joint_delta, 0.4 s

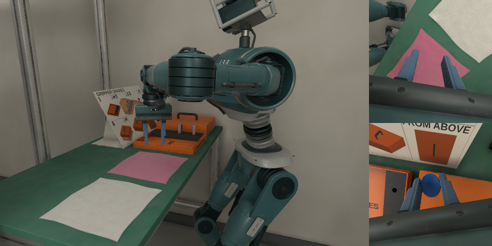R joints 81 114 -85 118 88 -63 10, 324 -523 152, 38 -3 -92, -7 -100 0, 32. L joints 94 43 -93 122 -87 88 -11, 363 134 150, -1 0 -100, 100 0 -1, 42. Torso joints 395. Base. Camera 359 868 389, -12 -96 -24, -99 12 0

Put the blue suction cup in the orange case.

R510497465618494519441498 L498500498500497498500500 T502 B500500500
